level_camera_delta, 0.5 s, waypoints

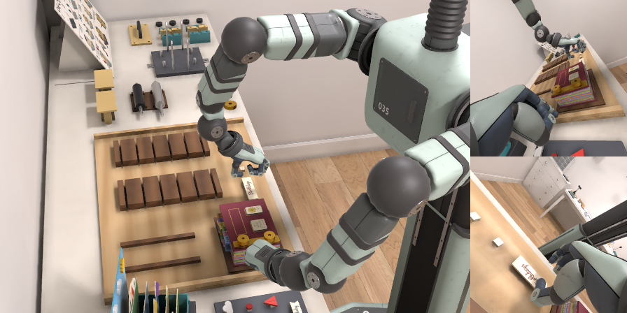R 43 1026 1270, 0 100 0, 98 0 21, 21, tips 14 16 91, 13 62 92, 6 37 62, -8 34 55. L 68 986 928, 4 92 38, 69 25 -68, 0, tips 18 -37 68, 14 -40 105, 5 -36 63, -8 -34 56. Base. Camera 1087, 0 60 80, 100 -1 0

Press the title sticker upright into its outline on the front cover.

R500545500500500500501t500500500i500499500m500500500r500500500 L500500500t501500500i500499500m500500500r500500499
